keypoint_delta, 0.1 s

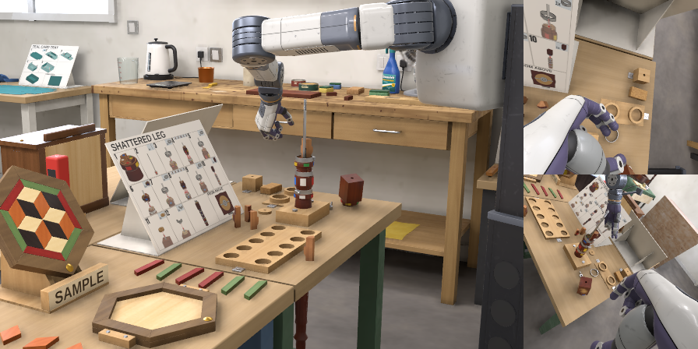R 494 217 2147, 0 100 0, -100 0 -5, 43, tips 15 7 124, 15 87 126, 6 44 74, -10 40 66, -22 39 59. L 65 357 2089, 63 53 57, 71 -69 -15, 33, tips 15 -23 124, 24 -71 126, 7 -71 125, -10 -40 66, -21 -39 59. Base. Camera 587, 0 23 97, 100 0 0

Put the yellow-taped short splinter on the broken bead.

R500500500t500499500i500500500m500500500r500500500l500500500 L485511488505528466490517487t500500500m500500500r500500500l500500500 B500500500
